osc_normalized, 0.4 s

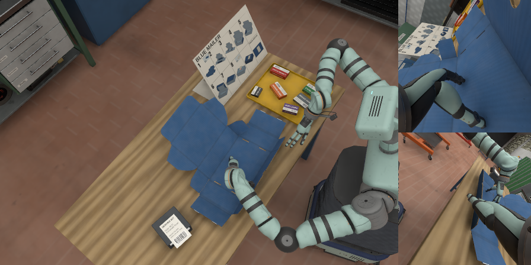R 405 -73 72, -4 -11 -99, 49 86 -12, 25, tips 47 87 62, 23 120 82, 4 129 86. L 656 165 12, 17 2 -98, -28 96 -3, 81, tips 13 11 103, 17 -85 105, 4 -90 106. Base. Camera 462 708 1423, 25 -42 -87, -93 -34 -10

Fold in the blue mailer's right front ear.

[0.087, -0.183, -0.185, -0.073, 0.020, 0.101, 0.38, 0.000, 0.000, 0.000, 0.000, 0.000, 0.000, 0.000, 0.000, 0.000, 0.000, -0.002, 0.000, 0.000, 0.000, 0.000, -0.75, 0.015, 0.005, -0.002, -0.003, 0.008, -0.004, 0.000, 0.000, 0.000, 0.000, 0.000, 0.000]
